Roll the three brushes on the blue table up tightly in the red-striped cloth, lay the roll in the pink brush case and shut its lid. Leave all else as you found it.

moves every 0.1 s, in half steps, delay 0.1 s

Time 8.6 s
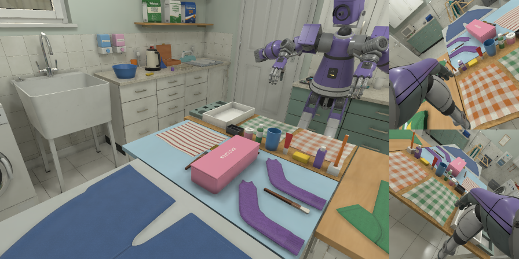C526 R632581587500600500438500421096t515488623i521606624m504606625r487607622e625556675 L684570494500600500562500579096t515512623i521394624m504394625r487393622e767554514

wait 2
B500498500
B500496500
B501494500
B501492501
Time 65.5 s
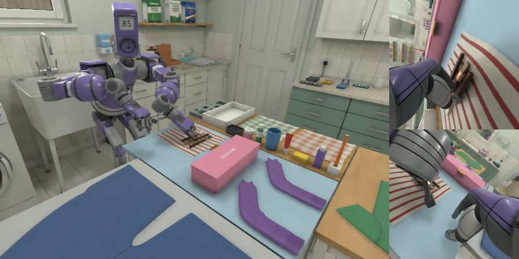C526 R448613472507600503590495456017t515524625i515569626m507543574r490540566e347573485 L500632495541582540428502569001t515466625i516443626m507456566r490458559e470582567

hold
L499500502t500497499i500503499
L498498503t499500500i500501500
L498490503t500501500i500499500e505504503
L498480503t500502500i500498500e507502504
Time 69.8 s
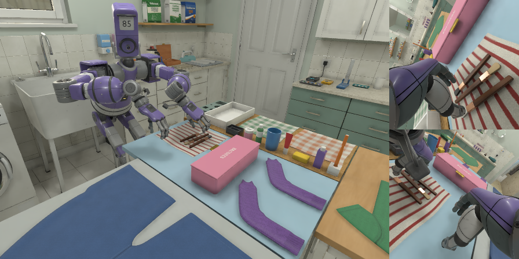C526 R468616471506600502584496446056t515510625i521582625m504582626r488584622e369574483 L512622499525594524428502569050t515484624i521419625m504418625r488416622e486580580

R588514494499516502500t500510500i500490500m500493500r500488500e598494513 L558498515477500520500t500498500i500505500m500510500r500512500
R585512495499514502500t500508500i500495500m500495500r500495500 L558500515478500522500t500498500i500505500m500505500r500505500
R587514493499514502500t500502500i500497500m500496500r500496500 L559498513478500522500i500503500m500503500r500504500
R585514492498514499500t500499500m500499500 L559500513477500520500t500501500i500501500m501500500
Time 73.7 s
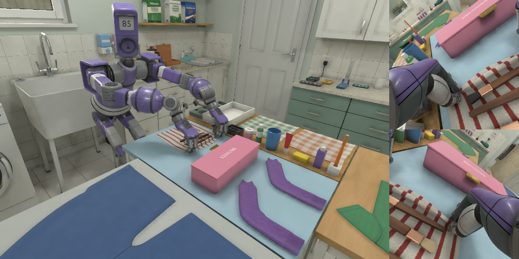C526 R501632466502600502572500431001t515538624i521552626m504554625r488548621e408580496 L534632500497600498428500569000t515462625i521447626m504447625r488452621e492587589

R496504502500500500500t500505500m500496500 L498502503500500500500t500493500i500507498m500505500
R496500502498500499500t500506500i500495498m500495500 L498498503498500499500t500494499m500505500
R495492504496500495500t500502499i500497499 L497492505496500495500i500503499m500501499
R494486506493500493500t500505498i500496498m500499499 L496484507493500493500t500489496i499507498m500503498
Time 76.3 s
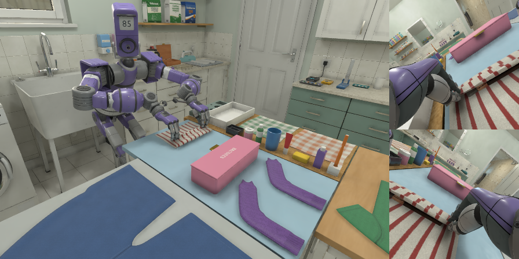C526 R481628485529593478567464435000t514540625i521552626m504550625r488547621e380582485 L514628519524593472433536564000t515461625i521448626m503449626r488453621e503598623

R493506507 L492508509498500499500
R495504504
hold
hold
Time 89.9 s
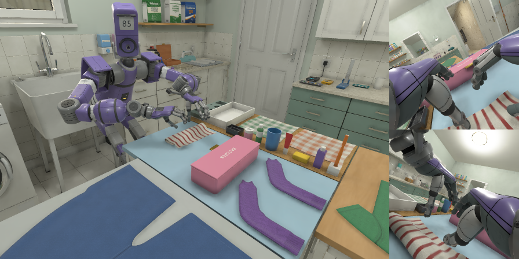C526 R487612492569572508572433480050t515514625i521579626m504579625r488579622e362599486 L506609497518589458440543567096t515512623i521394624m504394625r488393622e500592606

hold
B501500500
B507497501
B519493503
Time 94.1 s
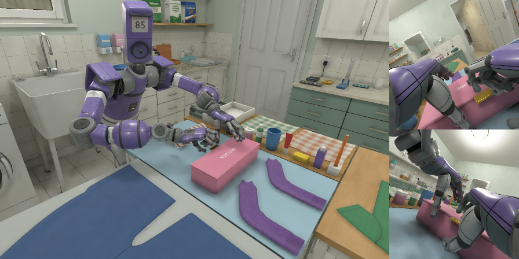C526 R522619449569572511572433484033t516511616i516576608m506543574r490540566e397602441 L539612452522587457438547563096t515512623i521394624m504394625r488393622e523595562

Rt500501502i501495499
Rt499496503i500499500
R503500499t500502498 L504506498498500499500
R508500498t501508495i501495499m501500498r500500499 L508514491
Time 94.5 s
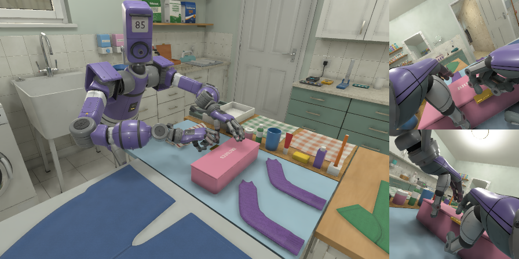C526 R522619449569572511572433484029t515514612i517573607m506543574r490540566e398602441 L539612452522587457438547563096t515512623i521394624m504394625r488393622e523595562

R515500496t501515494i502488496m501500497r500500497 L511526483498500496500
R521502495t502517494i503485494m500500497 L515536478494500494500
R524504492t500497500i499507502m500500502r500500501 L513540480
R524504492t500491501i498512504m500500502 L511536488497500498500
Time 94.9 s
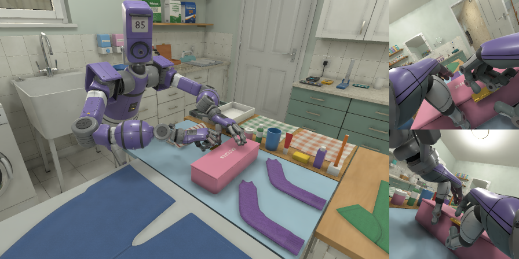C526 R526619448569572511572433484006t517531604i519561603m506543571r490540563e401601441 L541619448525586455439550562096t515512623i521394624m504394625r488393622e521599560

R521502495m500500502 L504530493e495512497
R515502496m500500501 L501530498e497510501
R511502498 L500528500
L501530498
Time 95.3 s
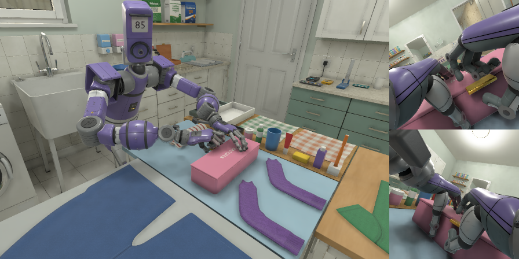C526 R529619448569572511572433484024t516520606i517574608m506543574r490540566e405600441 L542623447526584453441553561096t515512623i521393624m504390624r488391621e520602560

L503530499m499505502r500503501
Lm499507503r500504501
Li500504501m499508503r500505502
Lm499510503r500506502
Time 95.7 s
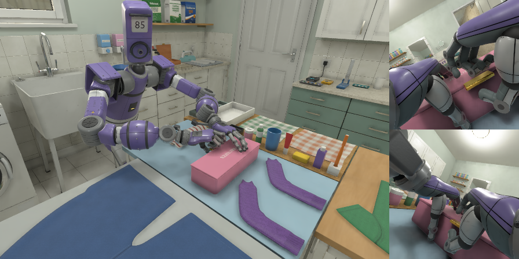C526 R530619448569572511572433484024t517520606i517574608m506543574r490540566e405600441 L542624447528583451442555560096t515512623i521391623m504388624r488389620e520603560

Li500505502m499511503r500507502
Lm499512503r500508502
Li500506502m499513503
Lm499514503r500508503
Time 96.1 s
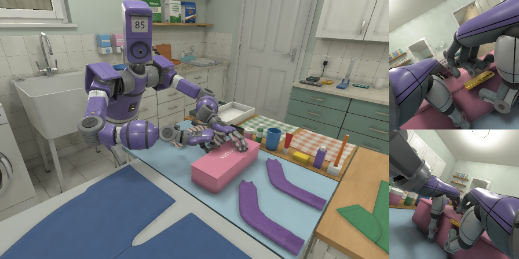C526 R530619448569572511572433484024t517520606i517574608m506543574r490540566e405600441 L542624447528583451442555560096t515512623i521392623m504389624r488390620e520603560

R502504497 Li499506502m499514504r500509503
Lm499515504
Li499506502m499516503
L500528500507498507500i500506502m499516503r500509502
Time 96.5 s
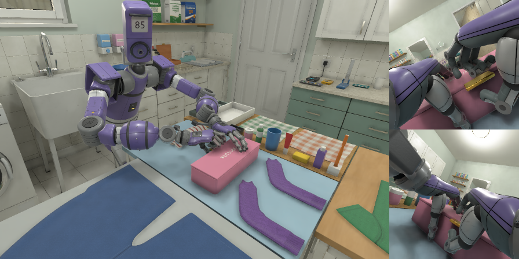C526 R530619447569572511572433484024t517520606i517574608m506543574r490540566e405600441 L542623447528582451442555560096t515513623i521393624m504390625r488391621e520603560

Lm499517503r500509502
Lm499517503r500509502
L502528501m499518503
Lt502489502i500508503
hold
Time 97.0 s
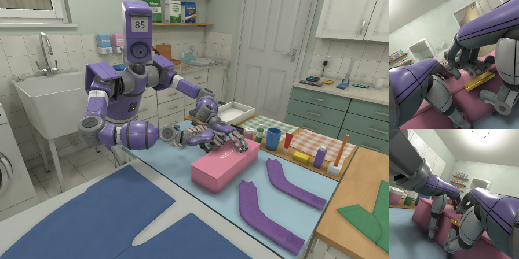C526 R530619447569572511572433484024t517520606i517574608m506543574r490540566e405600441 L542623446529582451442556559096t515513623i521394624m504391625r487393621e520603560

hold
hold
hold
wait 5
R509502494
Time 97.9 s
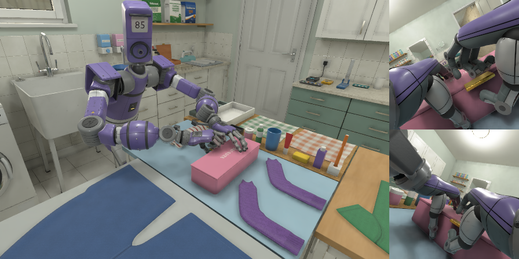C526 R530619447569572511572433484024t517520606i517574608m506543574r490540566e405600441 L542623447529582451442556560096t516510623i521395624m504390625r487393621e520603560

R512500489
R516498487
R515496488
R510492492
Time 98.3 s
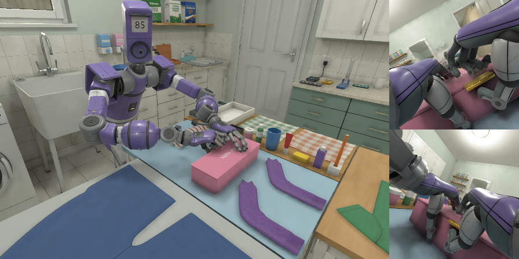C526 R532619446569571511572433484024t517520606i517574608m506543574r490540566e408598441 L542623447529582451442556560096t516510623i521395624m504391625r487393621e520603560

R505486496
R502484497
R502480497
R501476498
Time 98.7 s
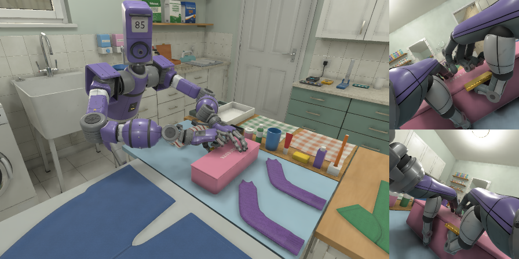C526 R533617445569572511572433484026t516517608i517574608m506543574r490540566e408596440 L542623447529582451442556560096t516510623i521395624m504390625r487393621e520603560

R501474498t500503498
R500474500t500504497
R500476500t501506496
R499478502t502507495
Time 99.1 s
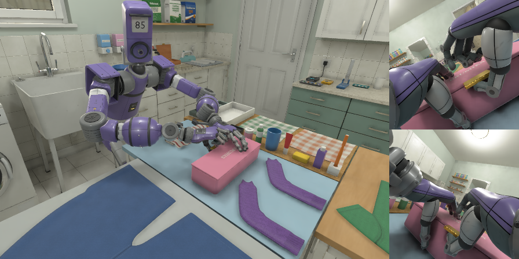C526 R533614445569571511572432484029t515515610i517574608m506543574r490540566e408595440 L543623446528583452441554560096t517510623i521395624m504390625r487392621e520602560

R497482501501498503500t502508494
Rt502506494
Rt501504496
R501504498
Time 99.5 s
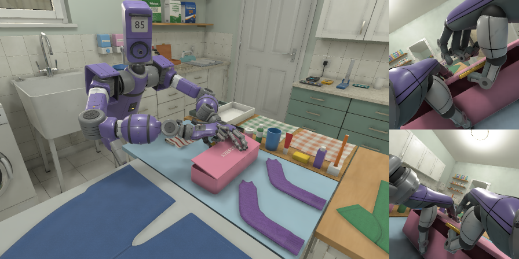C526 R533612445569571511572432484022t517521605i517574608m506543574r490540566e408592440 L542622447529582451442556559096t517510623i521393624m504390625r487392621e520602560

L502536501t500494501i500506502m500514502r500507502
L502528501t500498501i500502501m500505501r500502501
Rt501500498 L501516503t500501500i500499500m500501500r500499500
L498494511t500502500m500501500r500501500
Rt500498499 L492470523507500507500
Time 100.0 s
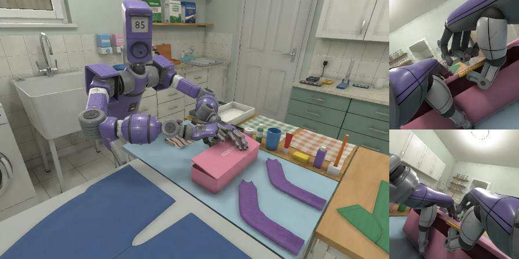C526 R533612445569571511572433484021t518522604i517574608m506543574r490540566e408592440 L542622447528583452441554560096t517511623i522391623m504387624r488390620e521602561

R500500500 L483448544507500507500t500503499e523466530
R501494498t499497500 L477438562507500507500m500502501e527462545
R507480493500502500500 L479440578509500511500t499502499i500501500m500502500e528458555
R515462486500504500500t500497500 L485442586514500515500t498500500m500503500r500501501
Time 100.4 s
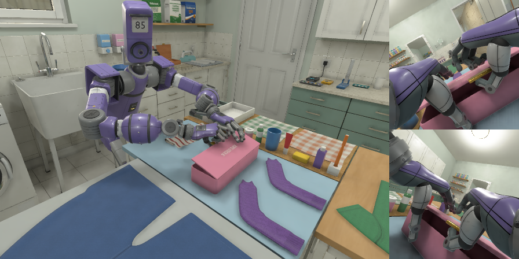C526 R533610445569572512572433484023t518521605i517574608m506543574r490540566e409590439 L538612457524586456439549562096t517514622i521394624m504390625r487392621e526595569

R522446478500508500500 L492442591519500518500t498499501
R527436470500512500500t500498500 L495444593521500519500
R532436464500514500500t500498500 L489454591518500520500t499498501
R537440460499516502500e540460508 L476468590517498518500
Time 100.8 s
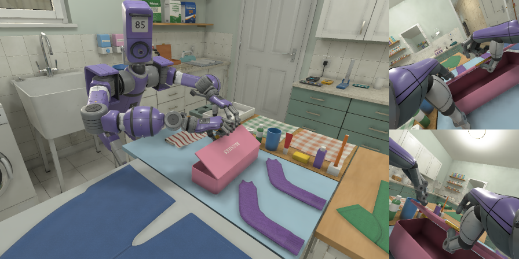C526 R538599439570571507571433479025t519519606i517574608m506543574r490540566e414583440 L536601476513593466434534567096t515513623i521398626m504393625r488393622e530586581

R541450453499518502500t501499499e544464513 L456488584512498518500e506478552
R546456449500520500500e553472519 L441506581510498517500e503488553
R549468446500520500500 L434518576507496514500m500501500e501500549
R551478445500520500500t500500499 L434520569505496513500e500504543
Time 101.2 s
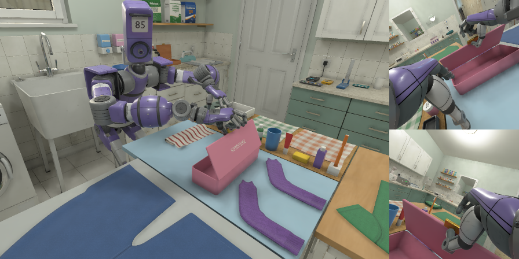C526 R547589430570572498568433470025t520518606i517574608m506543574r490540566e424576443 L526600493503596474430521568096t515512623i521398626m504393625r488393622e530584592

R551488445500518500500 L450516553504496512500
R548488450498518499500 L467510535
R526482469498514499500 L483506518502500504500
R497476498500510500500 L494502506
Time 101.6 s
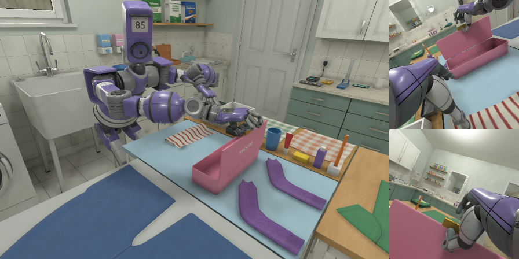C526 R557586419569572490564433462025t520519606i517574608m506543574r490540566e436574450 L516603503497597475427515567096t515512623i521398626m504394625r488393622e530584597

R462478528502506501500t499500500 L497500501502500501500
R437486554501504503500t497500500e429514459
R426500571503504507500t497500501e422516462
R425514579507504512500e435510471
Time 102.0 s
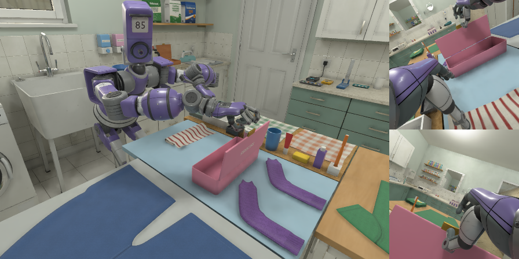C526 R548582426567573487563434459024t519519606i517574608m506543574r490540566e424576443 L516603503497597476427514567096t515512623i521398626m504394625r488393622e530584597

R431526581510504517500e449504480
R437530576512506518500t499500500e461498486
R453526560512504515500
R468520541507502512500
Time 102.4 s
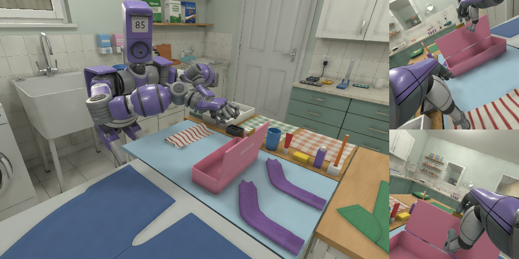C526 R534587441560580489567443452025t517519607i517574608m506543574r490540566e416577440 L516603503497597476427514567096t515512623i521398626m504394625r488393622e530584597

R484510520
hold
R499502502502500501500
hold
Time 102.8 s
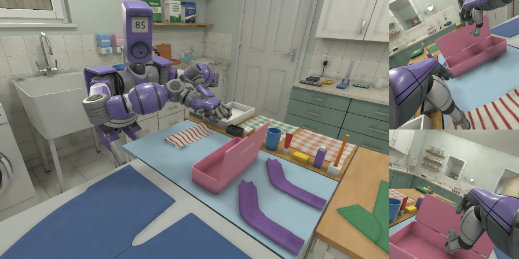C526 R531588445557582491569447451024t517519606i517574608m506543574r490540566e415577440 L516603503497597476427514567096t515512623i521398626m504394625r488393622e530584597

hold
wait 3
R499498502
hold
hold
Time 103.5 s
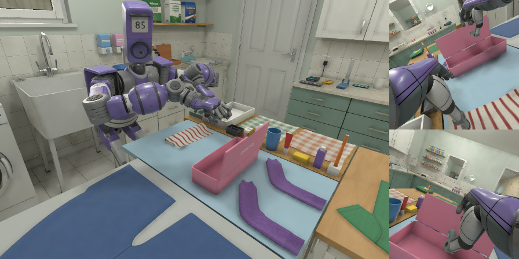C526 R531588445556582491569447451024t516519606i517574608m506543574r490540566e415576440 L516603503497597476427514567096t515512623i521398626m504394625r488393622e530584597

hold
Rt500500501i500501502
Rt501496508i499507510m499501511r500499505
Rt503486515i501519516m498512532r499500524
Rt499475516i503525514m498541547r498526550
Rt498474508i504519506m499554538r498554550
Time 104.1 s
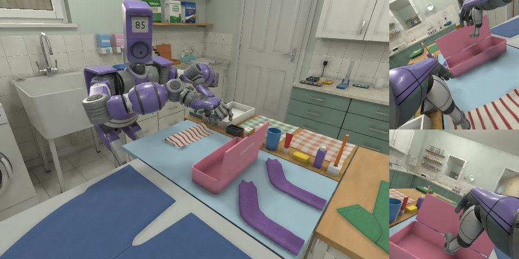C526 R531588445556582491569447451054t518505622i517594624m504555608r489541593e415576440 L516603503497597476427514567096t515512623i521398626m504394625r488393622e530584597

Rt499483502i504508501m500545518r498564529
Rt498492498i503504499m500524502r499543506
Rm500513499r500517498
Rr500506499
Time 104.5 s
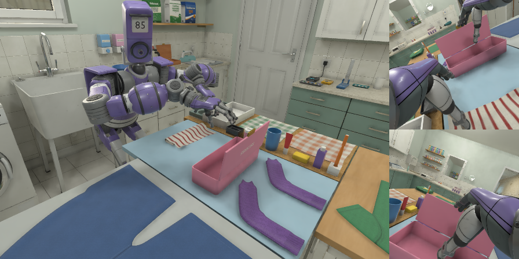C526 R531588445556582491569447451096t515488623i521605625m504602625r487604622e415576440 L516603503497597476427514567096t515512623i521398626m504394625r488393622e530584597

hold
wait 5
R499500502t500502501i500499500m500499500 L499502502t500498501i500498500m500501501r500501500
R491504510502500504500t500512502i500494501m500493500r500494500 L493506507502500501500t500492501i500503500m500507500r500506500
R480510523503502507500t500517501i500489501m500488500r500488500 L485514514502500504500t500487501i500510500m500512500r500512500
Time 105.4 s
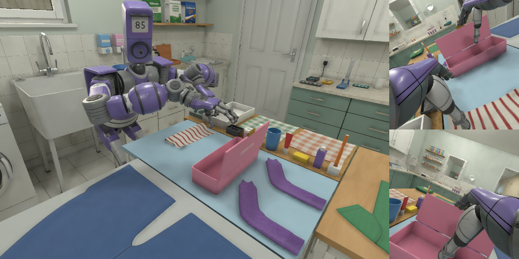C526 R531588445556582491569447451096t515488623i521605625m504606625r487607622e415576440 L516603504497597476427514567096t515511624i521398625m504394625r488394622e530585597

R462520542507504512500t500514501i500486501m500487501 L472528524506500506500t500487501i500512500m500511500r500511500
R445528560510506517500t500510500i500488500m500487500r500489500e482492495 L462540535509500508500t500488500i500510500m500512500r500511500
R434532569514506519500i500489500m500488500r500489500e483488496 L461548536510500509500t500488500i500511500m500512500r500511500
R432534572513506521500t500505500i500496500m500490500r500489500 L466552533508500510500t500496500i500504500m500511500r500511500
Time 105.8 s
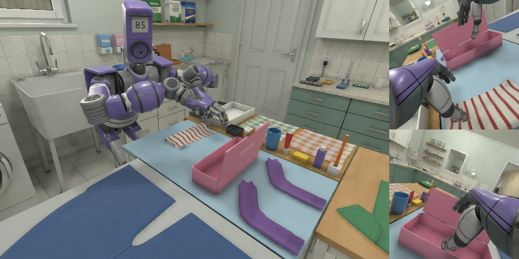C526 R521593455548587494572457446068t515506625i521589626m504589625r487592622e412575439 L509609509492598480426508567069t515495625i521411626m504410625r488408622e529587600

R431538574514506522500t500504500i500495500m500495500r500496500 L473552525507500507500t500495500i500503500m500505500r500505500
R430538576514506522500i500496500m500497500r500496500 L479546520506500506500t500498500i500501500m499500500r500504500
R430536576514506522500t500503500e506494502 L485534512t501486499i500508500m500502500
R430536576513506523500i500499500m500498500e514490505 L490522508t500498500i500503500m500502500
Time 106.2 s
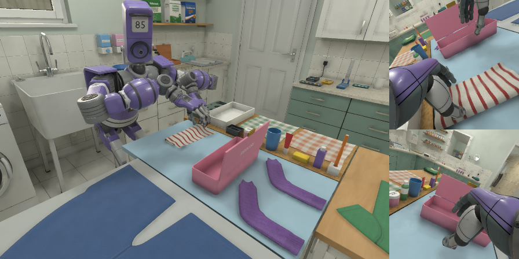C526 R506601470536593501574472439056t515510625i521582626m504582625r487584622e412576439 L504619514487598485426501567057t515489625i521416626m504416625r488417622e528591603

R432536575513506523500t501511499i500495499m500496499e520492506 L495510504502500501500t500491499i500505499m500505499
R435538572514506522500t500501500i500498500m500499500 Lt500505500i500498500m500501500
R441544562514504519500i500501500m500501500 Li500498500
R450548553510504517500 Lt500506500
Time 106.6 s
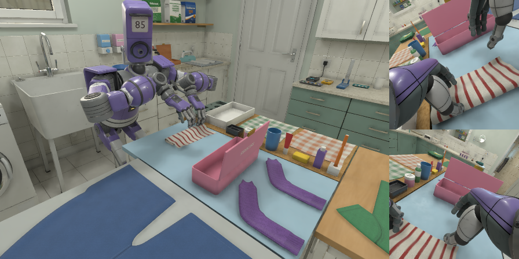C526 R492608485522597509574489434048t515516624i521579625m504579625r487582622e415576440 L503621515486598485426500567048t515483624i521420625m504420625r488418622e528592603

R462552539508502513500
R475550526506500509500
R483540518506500506500
R491526510e502508501
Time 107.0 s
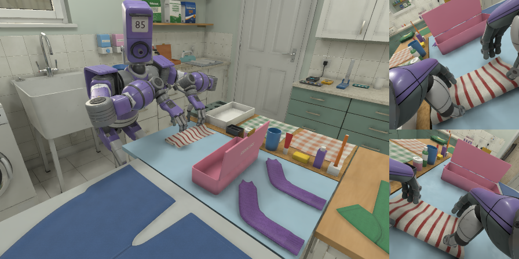C526 R485619493515598514574499433053t515513625i521581625m504581625r487582622e417581441 L503621515487598485426500567053t515488624i521419626m504419625r488418622e528592603

R495514504
hold
hold
R500500500
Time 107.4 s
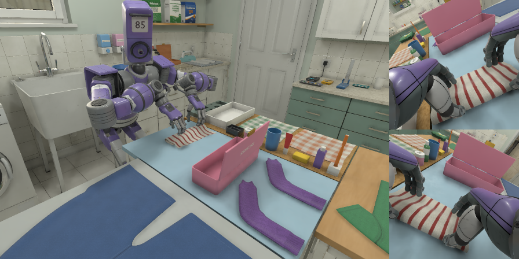C526 R484621494514598515574500432053t515513625i521581625m504581625r487582622e417581441 L503621515487598485426500567054t515488624i521419626m504419625r488418622e528592603

R500502500 L500502500
R500510500 L503510499
R502520501 L503520499
R503528499 L503530499500502500500
R503534499 L503534499
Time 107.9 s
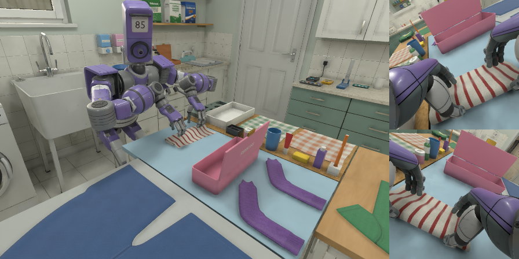C526 R484625494514598515574500433053t515513625i521581625m504581625r487582622e417584441 L503625515487598485427500568054t515488624i521419626m504419625r488418622e527594604

R500534500 L502534501
R500530500 L500530500
R500522500 L500522500
R500516500 L500516500
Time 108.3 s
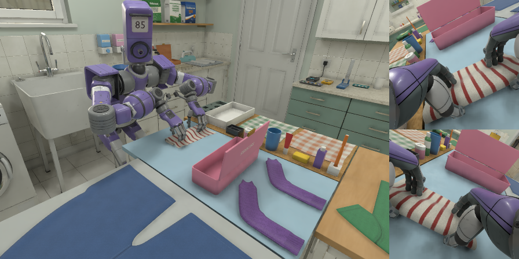C526 R484631494514598515574500433053t515513625i521581625m504581625r487582622e416588441 L504631515487598485427500568054t515488624i521419626m504419625r488418622e526597606

R500510500 L500510500
hold
hold
Rt500505500i500494500m500495500r500494500 Lt500494500i500506500m500506500r500506500
Rt500511500i500489500m500489500r500489500 Lt500488500i500511500m500511500r500511500
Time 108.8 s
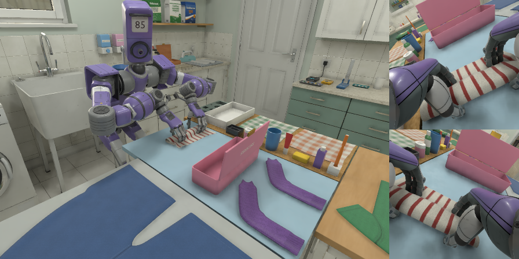C526 R484632494514598514574499432053t515513625i521581625m504580625r488582622e416588441 L504632515487598485427500568053t515488624i521419626m504419625r488418622e526597606

Rt500512500i500488500m500488500r500488500 Lt500488500i500512500m500512500r500512500
R500502500t500511500i500488500m500489501r500488500 Lt500489500i500513500m500512500r500512500
Rt500509500i500489500m500489500r500489500 Lt500499500i500507500m500506500r500506500
Rt501507499i499496499m500499500r500495500 Lt500494499i500505499m500501499r500505500
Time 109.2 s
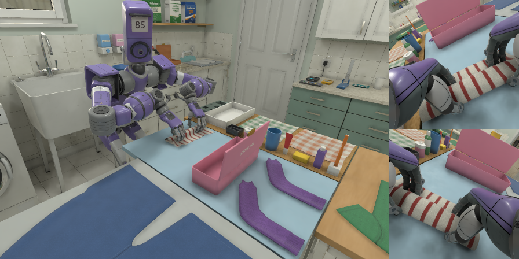C526 R484631494514598514574499433034t515520625i521570626m505568626r488568622e416588441 L503631515487598485427500568034t515480625i521430626m504432625r488432622e526597606

Rt501514497i499493498m500498499r500495500 Lt500490498i500506498m500501499r500505500
Rt501512497i500494498m500499499r500496500 Lt500489498
Ri500494499 L501502498t500490498i500505499m500502500
R501504498 Lt501490498i500504499
